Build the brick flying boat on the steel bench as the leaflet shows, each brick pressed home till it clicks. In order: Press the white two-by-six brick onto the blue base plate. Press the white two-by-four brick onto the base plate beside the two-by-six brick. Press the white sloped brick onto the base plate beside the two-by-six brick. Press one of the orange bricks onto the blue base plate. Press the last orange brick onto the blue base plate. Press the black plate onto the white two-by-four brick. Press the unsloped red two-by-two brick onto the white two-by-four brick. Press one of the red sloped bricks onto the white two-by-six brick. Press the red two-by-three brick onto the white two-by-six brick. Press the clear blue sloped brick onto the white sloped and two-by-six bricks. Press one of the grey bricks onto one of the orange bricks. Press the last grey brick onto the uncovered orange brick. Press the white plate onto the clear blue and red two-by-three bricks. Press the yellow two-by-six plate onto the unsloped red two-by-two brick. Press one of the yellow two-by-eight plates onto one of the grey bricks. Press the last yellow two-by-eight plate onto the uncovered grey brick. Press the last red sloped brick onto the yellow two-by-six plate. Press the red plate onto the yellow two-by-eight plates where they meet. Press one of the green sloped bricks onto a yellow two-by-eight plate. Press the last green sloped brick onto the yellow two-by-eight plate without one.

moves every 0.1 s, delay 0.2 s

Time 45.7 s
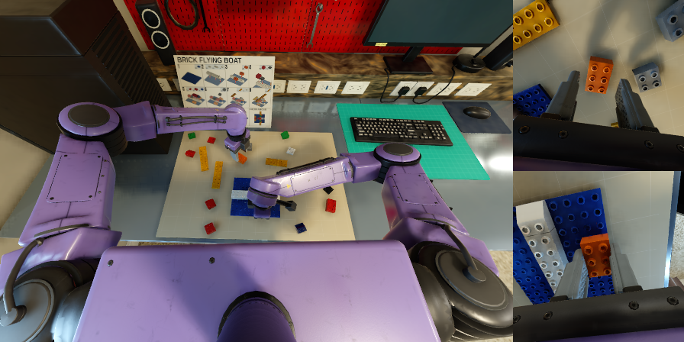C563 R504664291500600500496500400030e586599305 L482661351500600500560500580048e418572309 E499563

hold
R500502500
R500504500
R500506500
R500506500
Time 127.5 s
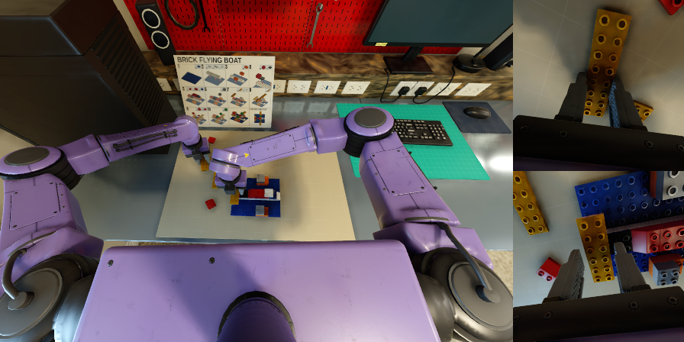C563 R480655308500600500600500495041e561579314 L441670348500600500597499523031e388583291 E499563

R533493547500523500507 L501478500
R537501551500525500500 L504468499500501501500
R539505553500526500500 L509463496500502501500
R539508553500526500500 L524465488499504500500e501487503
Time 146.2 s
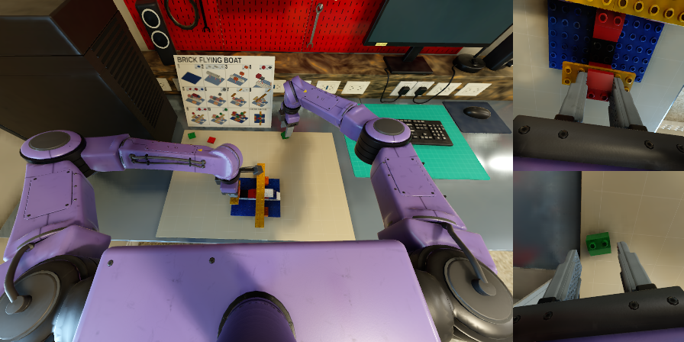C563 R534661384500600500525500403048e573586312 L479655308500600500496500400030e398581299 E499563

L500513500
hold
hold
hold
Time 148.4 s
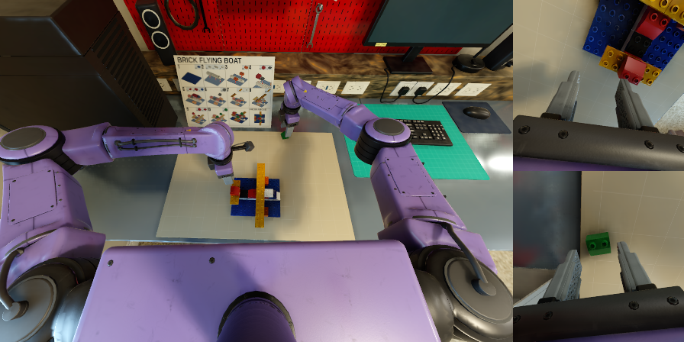C563 R534661384500600500525500403048e573586313 L473647322500600500524500403047e394575297 E499563

L467518567500463500500e510508507
L467518567500463501500e514509509
L467518567501464501500
L468519566501464500500
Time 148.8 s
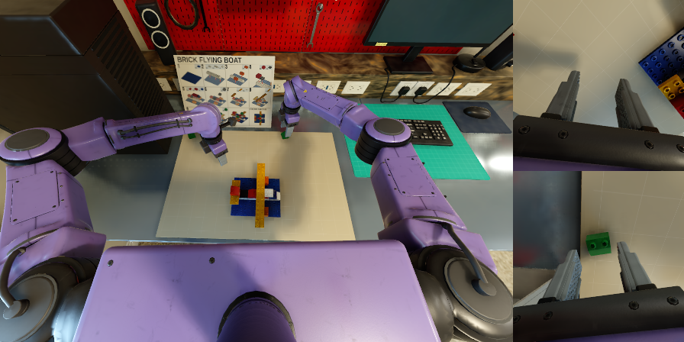C563 R534661384500600500525500403048e573585313 L462652343500600499560499420047e395577298 E499563

L470518561501466500500
L473516555501470500500
L479512544501476501500e526512512
L484509533502482501500
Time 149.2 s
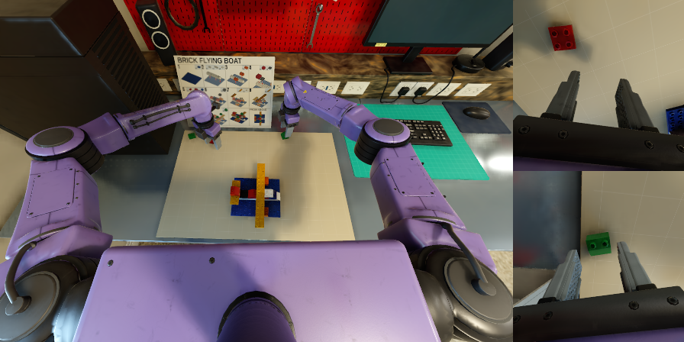C563 R534662384500600500525500403048e573586312 L452658364500600499587499450047e402580302 E499563

L491506519
L496503509501495500500
hold
hold
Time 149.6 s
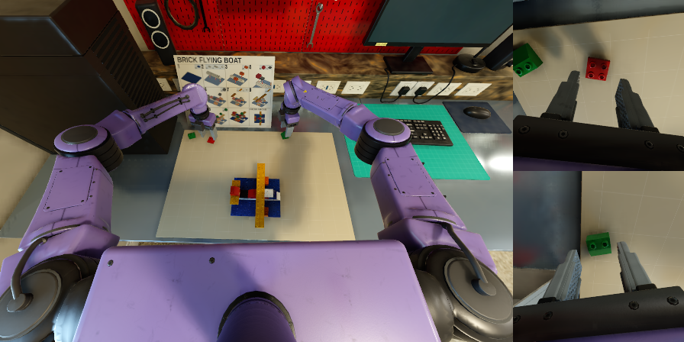C563 R534661384500600500525500403048e573586312 L446661376500600499596500471047e409583305 E499563

hold
hold
L501507500
L501514500500501500500
L501521500
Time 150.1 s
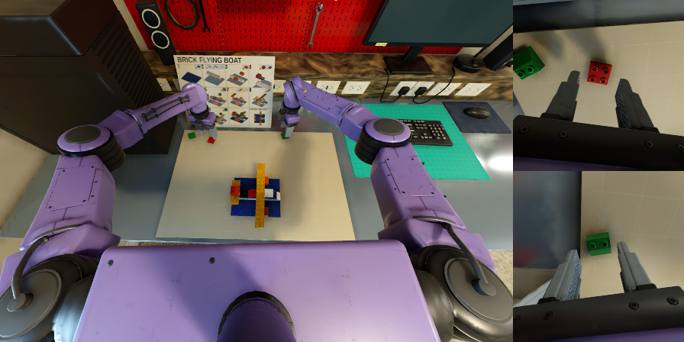C563 R534661384500600500525500403048e573586312 L446661377500600500596500473047e409583305 E499563

L501522500
L500518500
L500511500
hold
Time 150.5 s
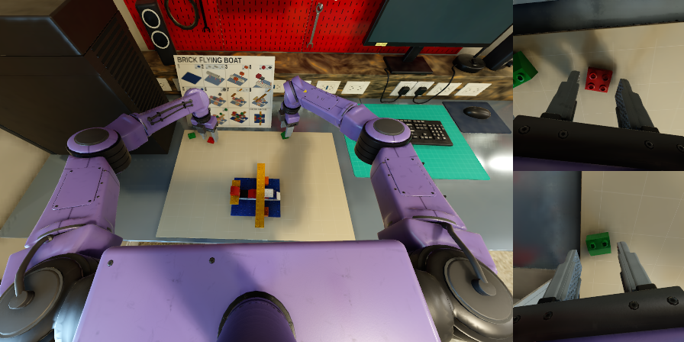C563 R534661384500600500525500403048e573586312 L446668377500600500596500472047e411586306 E499563

hold
hold
L500500500500501500460
L500500500500501500460
L500500500500500500460
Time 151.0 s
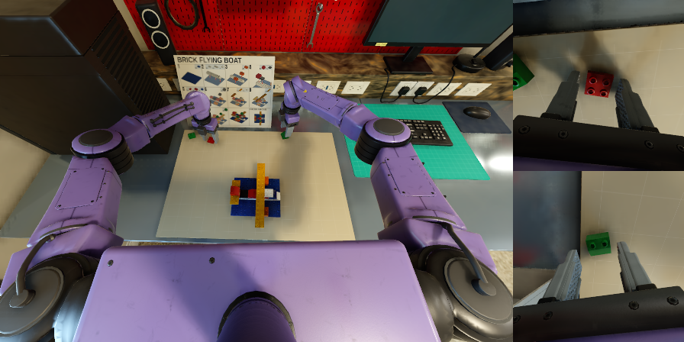C563 R534661384500600500525500403048e573586312 L446670377500600500596500472047e412587306 E499563

L500500499500500500490
L500500499500500500490
L500500500500500500490
L500500500
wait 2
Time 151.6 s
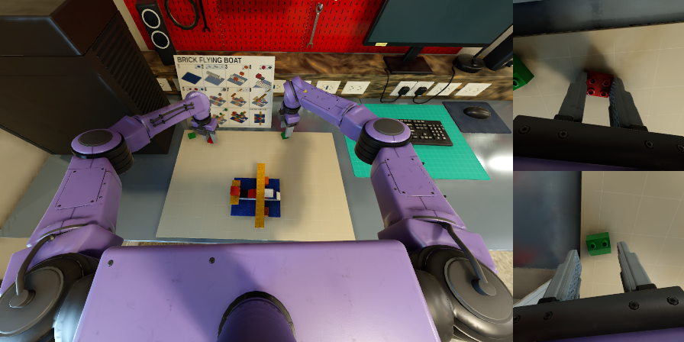C563 R534661384500600500525500403048e573586312 L446670377500600500596500471031e412587306 E499563

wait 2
L505494494
L511487486500499500500
L521482474500497500500
L530480462500496500500e480485494
L538481453500495500500e481485493
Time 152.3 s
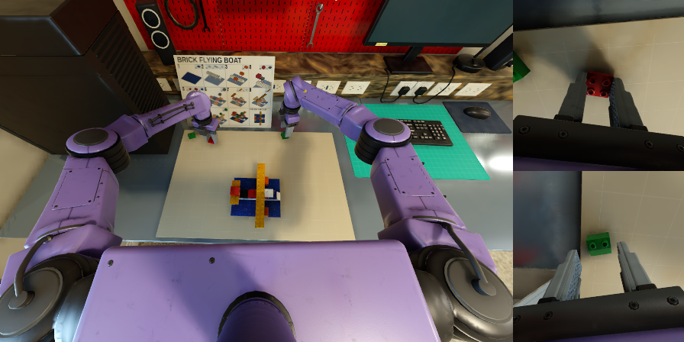C563 R534661384500600500525500403048e573586312 L448667375500600500596500472031e411586305 E499563

L542482448500495500500e486486495
L544484445499494500500e491485497
L545485444499494500500e496486499
L545486444499494500500e502488502
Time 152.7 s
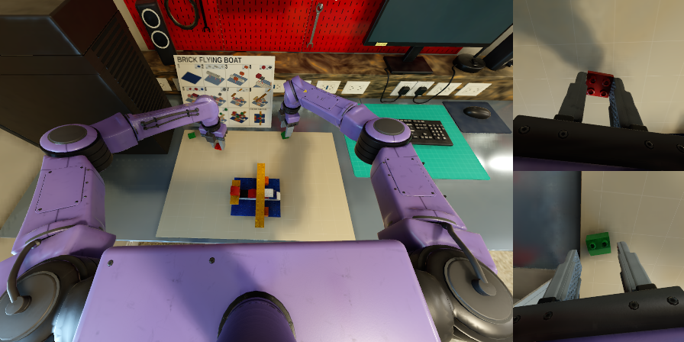C563 R534661384500600500525500403048e573586313 L460661361500600501597500477031e404581303 E499563

L545486444499494500500
L545486444499494500500
L545485444499494500500
L545486444499494500500e519487509
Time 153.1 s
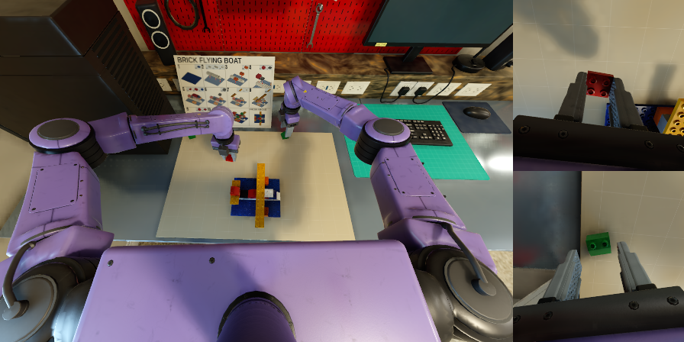C563 R534661384500600500525500403048e573586312 L474657343500600501599500484031e404577303 E499563

L545486444500495500500e523488510
L545488445500495500500e528489511
L543490447500495500500e532491511
L539496452499495500500
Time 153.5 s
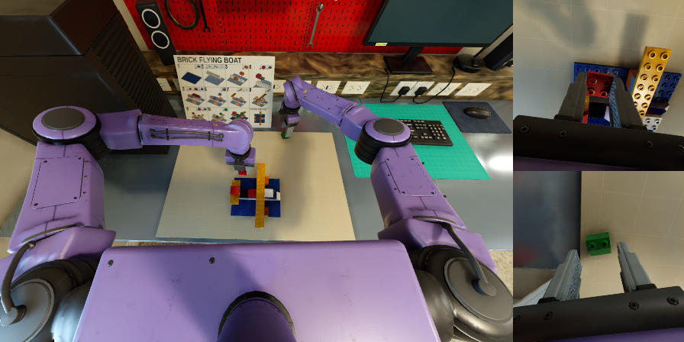C563 R534661384500600500525500403048e573586312 L488652325500600500599500490031e410572306 E499563

L533502458499496500500
L524507471
L514510482500498499500
L507508491
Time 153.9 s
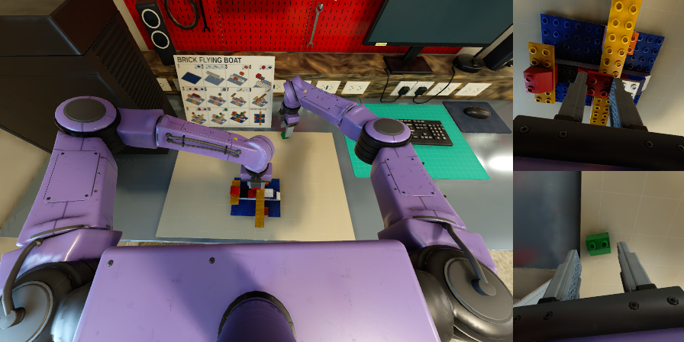C563 R534661384500600500525500403048e573586313 L501651310499600500600501495031e420569310 E499563

L502505496
L501502498500500500500
hold
hold
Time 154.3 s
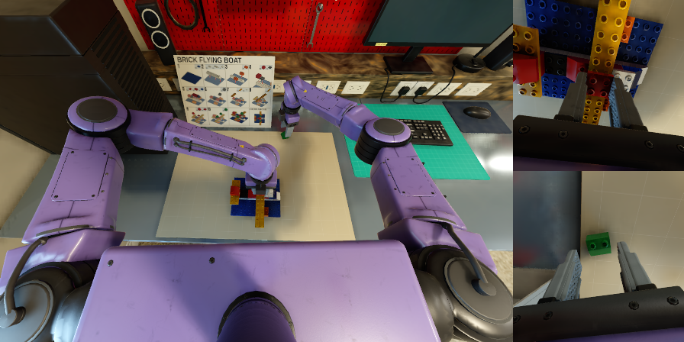C563 R534661384500600500525500403048e573586312 L503653307500600500600500496031e424570311 E499563

hold
L500503501
L500505501
L500506501
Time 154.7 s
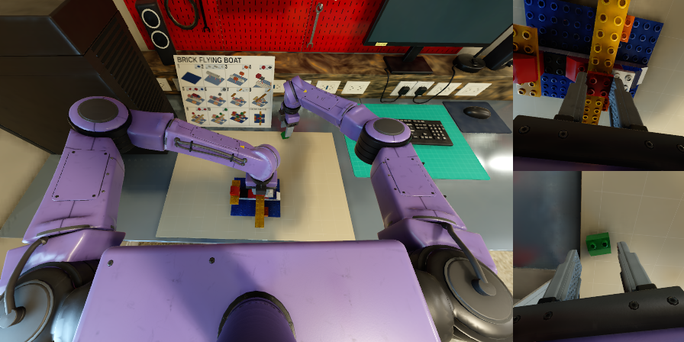C563 R534661384500600500525500403048e573586312 L503654307500600500600500496031e424570311 E499563

L500506500
L500507500
L500508500
L500507500
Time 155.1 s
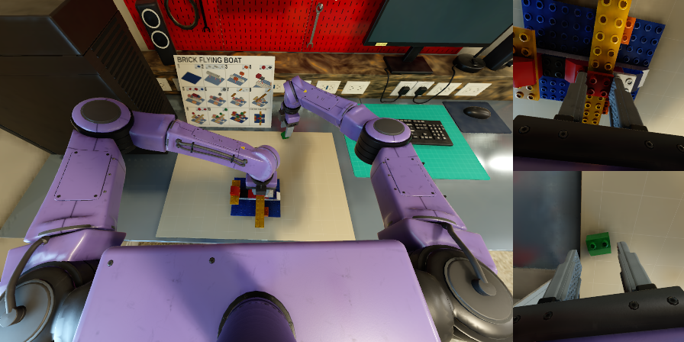C563 R534661384500600500525500403048e573586312 L503655307500600500600500496031e425571311 E499563

hold
hold
hold
L500502500
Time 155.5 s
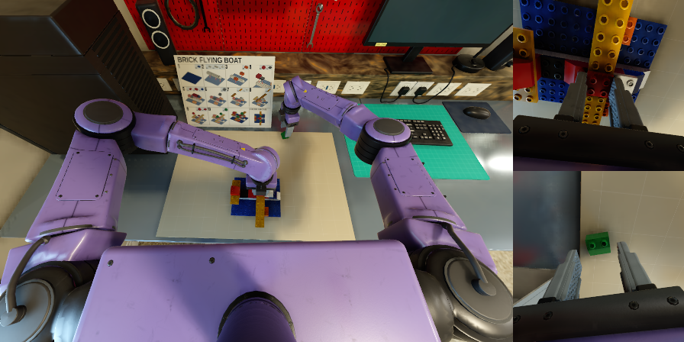C563 R534661384500600500525500403048e573586313 L504657307500600500600500496031e425572311 E499563

L500500500
hold
L500499500500500500510
Le499504500
hold
L500500500
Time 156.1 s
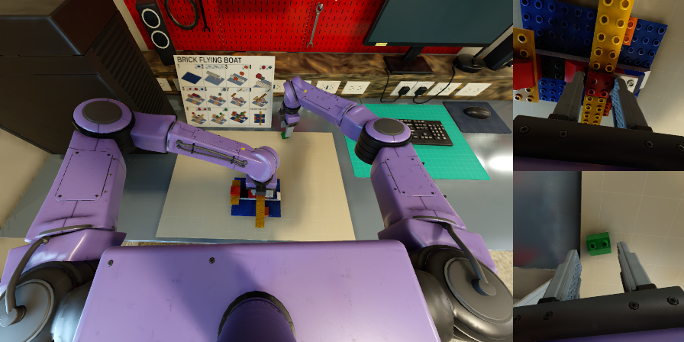C563 R534661384500600500525500403048e573586312 L504656307500600500600500496041e425571311 E499563

hold
L500496500
L500492500
L500488500
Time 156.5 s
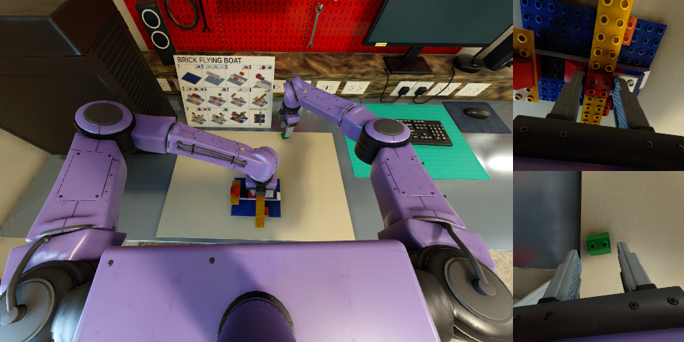C563 R534661384500600500525500403048e573586312 L503657307500600500600500496041e425573311 E499563

L500488499
L500491499
hold
hold
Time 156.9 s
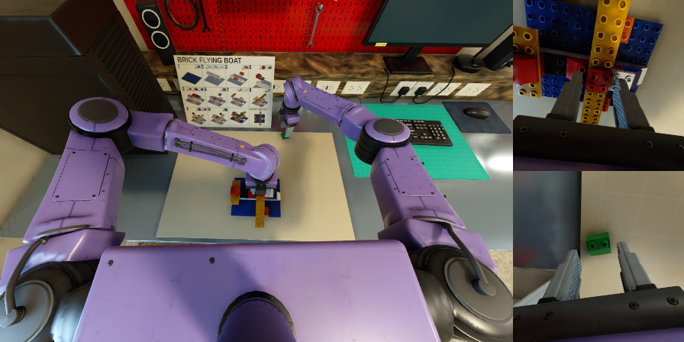C563 R534661384500600500525500403048e573586312 L504653307500600500600500496041e424571311 E499563

L500499500
L500499500500500500460
hold
hold
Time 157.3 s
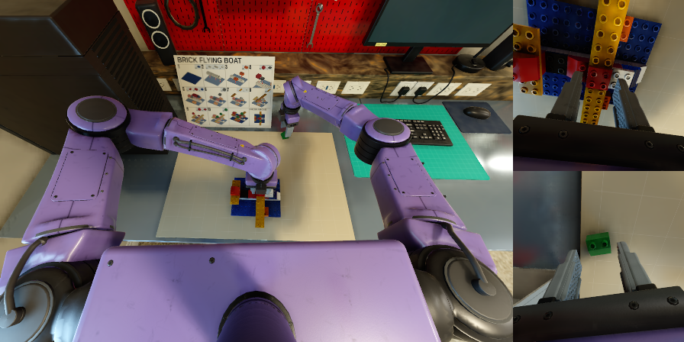C563 R534661384500600500525500403048e573586312 L504652307500600500600500496040e424570311 E499563

hold
L500501500
L500504500
L500508500
L500511500
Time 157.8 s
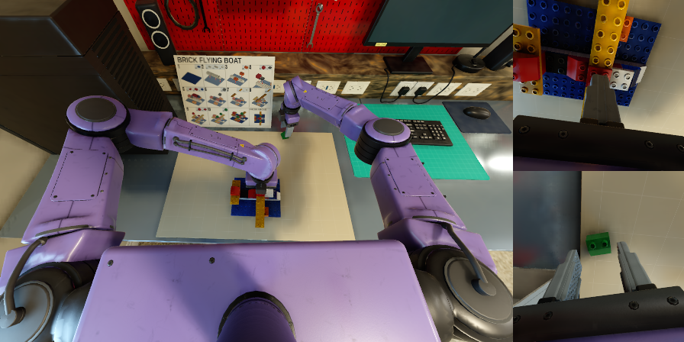C563 R534661384500600500525500403048e573586312 L504652307500600500600500496000e424570311 E499563

L500512500
L500512499
L500512499
L500513499
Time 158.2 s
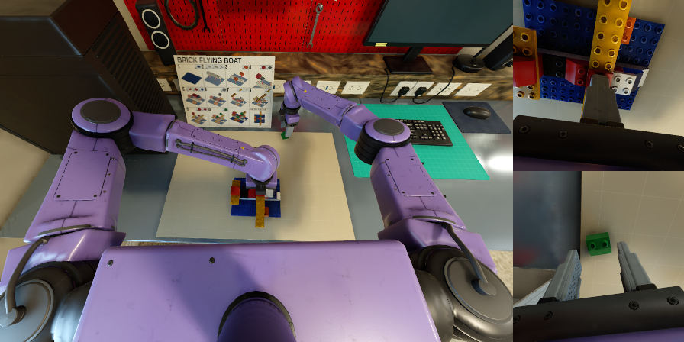C563 R534661384500600500525500403048e573586313 L504655307500600500600500496000e425571311 E499563

hold
hold
hold
R501507502500501500500 L500506499e500507500
R501514502 L500501499
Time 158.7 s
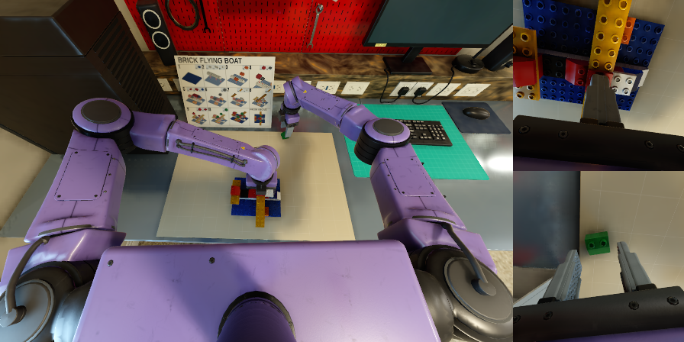C563 R534661384500600500525500403048e573586313 L504655308500600501600500496000e425571311 E499563

R501520501 L500498499
R500520500500501500500 L500496499499500500500
R500515499
R500509499
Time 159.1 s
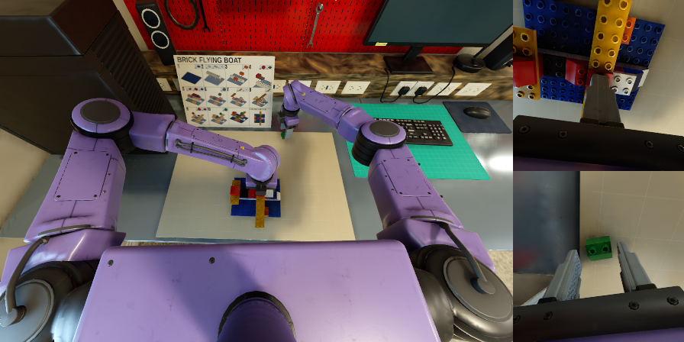C563 R534665384500600500524500403048e571587312 L503655307500600500600500496000e425571310 E499563

L500498500
R500503500500500500460
R500501501500500500460 L500497501
R499500500500500500463 L500496500
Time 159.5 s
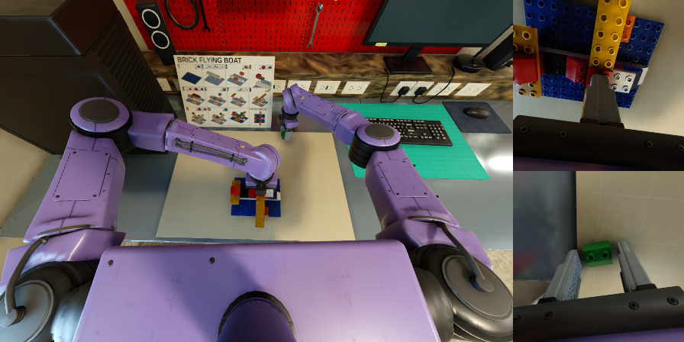C563 R534668384500600500523500403048e570589312 L504654307500600500600500496000e425571311 E499563

R499500500 L500496499
L500497499
R500500500
hold
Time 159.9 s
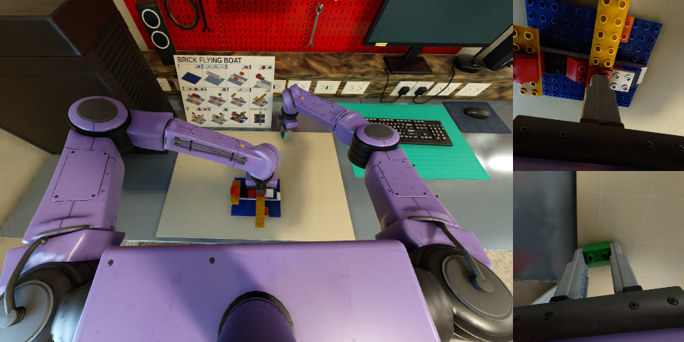C563 R534669384500600500523500403030e570590312 L504653307500600500600500496000e424570311 E499563

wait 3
R500492498500496500500 L497492502
R498484495500490500500 L493484506500499500500
R494477487500478500500 L482481517500497500500e478489494
R490475477500466500500 L470484528500496500500e468493491
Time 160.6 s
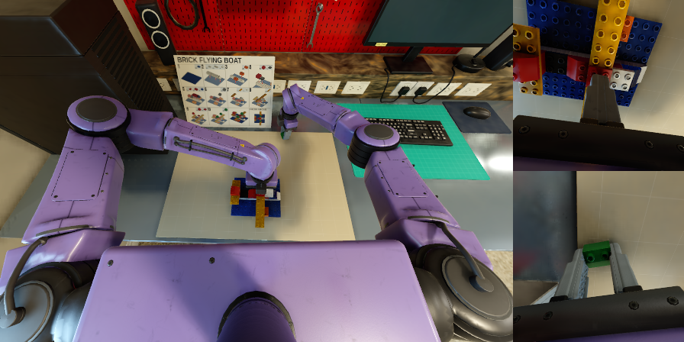C563 R534668384500600500524500403030e570589312 L503652307500600500600500496000e424569310 E499563

R486477469499457500500 L459492538500495500500e461499488
R483480463499451500500 L453498544500494500540e459503486
R481485460499449500500 L449506547500493500540e462506485
R481487458499448500500 L449509548500493500539e466507485
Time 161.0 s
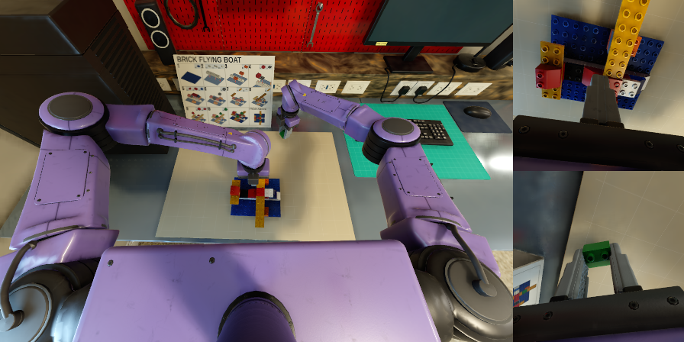C563 R531660378500600501553501415030e578584312 L496647314500600500600500500000e415566308 E499563

R481489457499448500500 L449510548500493501500e469508485
R481490457499448500500 L449510547500493501500e475510487
R481491457499449500500 L448511547501493501500e477511487
R480491457499449500500 L448511548501493500500
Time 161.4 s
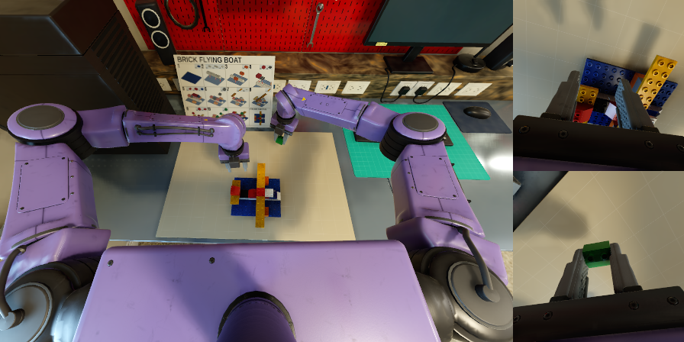C563 R525656365500600501590500457030e585579310 L480649330501600500600499507048e404568303 E499563

R481492457499449500500 L448511548501493500500
R481491457499449500500 L448510548500493500500
R481491458499448500500 L449511548500493500500
R481492458499448500500 L449511548500493500500e497511497
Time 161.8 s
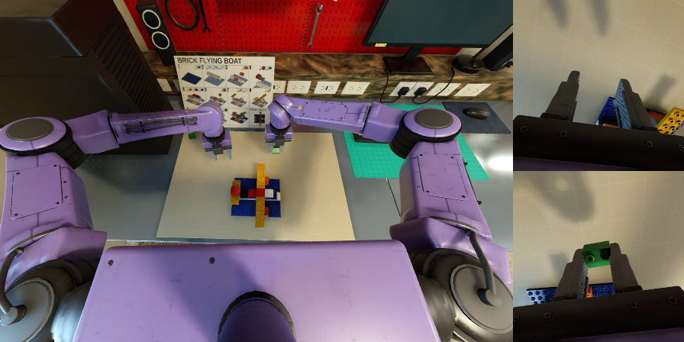C563 R519654352500600500599500513030e588575310 L463653345500600500599500515048e397572300 E499563

R480492458500448500500 L449511548501494500500e500513499
R481494457500449500500 L449510548501494501500e505513502
R481495457499450501500 L449510547501493501500e511513507
R482497458499451500500 L450510547501493501500e516514509
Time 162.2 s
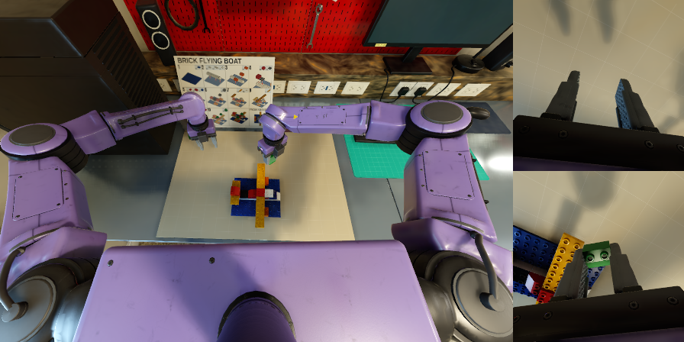C563 R513651338500600500576499565030e587571310 L447657360501600499597499523048e396576299 E499563

R483501463499455500500 L455509543501494500500
R486505469499461500500 L460509538501495500500
R490509478499471500500 L469506530501496500500
R494510486500481500500 L477505522
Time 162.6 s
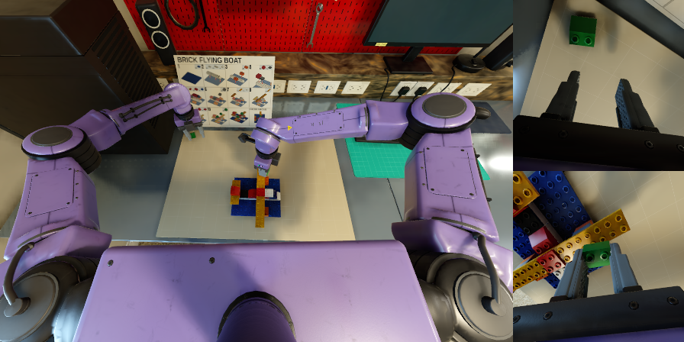C563 R507650325500600500531500595030e585567310 L431659375500600499595500530048e401580301 E499563

R497508492 L487502514501498501500
R499505497500496501500
hold
L501500501500500500500
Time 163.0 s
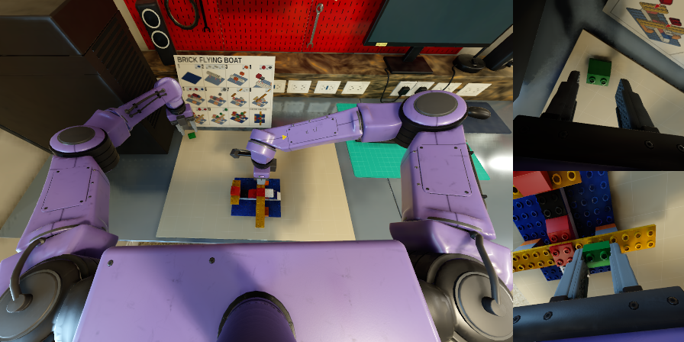C563 R504652319501600500505500600030e582567311 L422661383500600500594500533048e407583304 E499563

L501500500
hold
hold
R500501500
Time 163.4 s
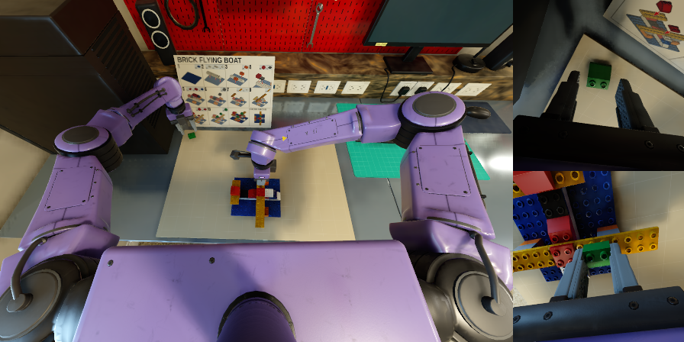C563 R504653319500600500503500600030e582568311 L421661384500600500594500534048e408583305 E499563

R499503500
R499505500
R499505500
R500506500
R500507500
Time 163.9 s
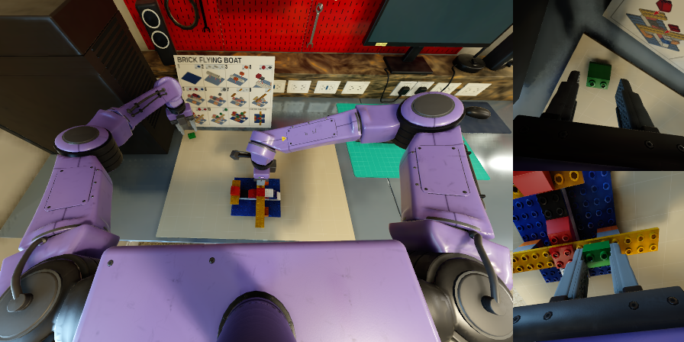C563 R504654319500600500504500600030e582568311 L421661384500600500594500534048e408583305 E499563

R501510500
R501513499
R501514499
hold
